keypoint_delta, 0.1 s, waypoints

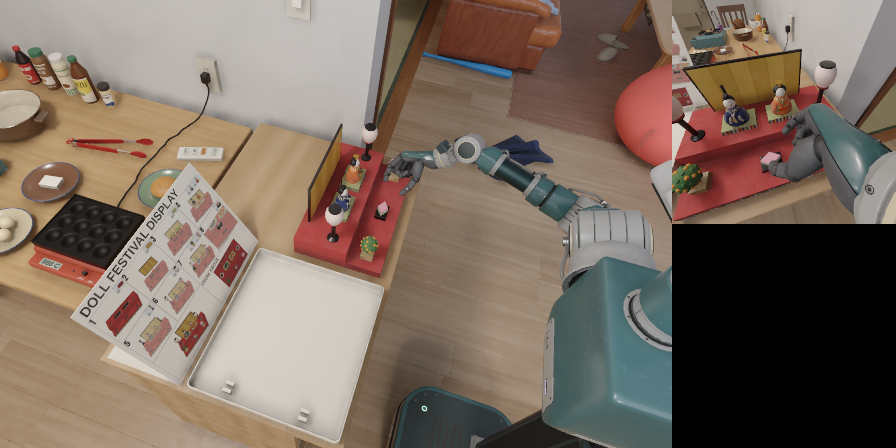R 209 872 780, -48 78 -40, -63 1 78, 31, tips 15 15 124, 15 79 126, 7 43 74, -10 40 66, -21 39 59. Base. Camera 1004, 4 81 59, 100 -5 0

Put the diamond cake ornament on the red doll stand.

done
